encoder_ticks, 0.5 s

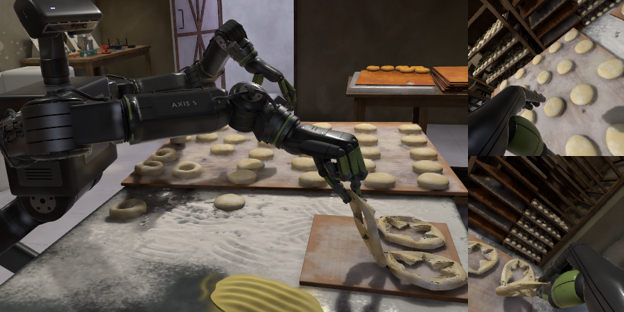R joints 114 51 -112 80 55 -50 62, 684 -372 141, 39 -11 -92, 88 -25 40, 0, tips 13 36 125, 17 51 126, 7 44 68, -10 41 61, -21 40 55. L joints 91 41 -59 101 65 -100 51, 531 184 165, 0 0 -100, -100 0 0, 96, tips 15 12 123, 21 -106 124, 4 -106 125, -13 -107 122, -28 -104 102. Torso joints 216. Base. Camera 582 -1096 439, -12 95 -31, 99 11 -4
3348,2623,771,2958,2675,1485,2755,0,13,36,125,17,51,126,7,44,68,-10,41,61,-21,40,55,3088,2510,1372,3196,2786,913,2627,96,15,12,123,21,-106,124,4,-106,125,-13,-107,122,-28,-104,102,216,0,0,2048

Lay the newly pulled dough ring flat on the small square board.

3335,2648,745,3023,2689,1456,2786,0,15,44,123,18,45,124,7,44,68,-10,41,60,-21,40,55,3087,2510,1372,3195,2786,913,2627,96,15,12,123,21,-106,124,4,-106,125,-13,-107,122,-28,-104,102,216,0,0,2048
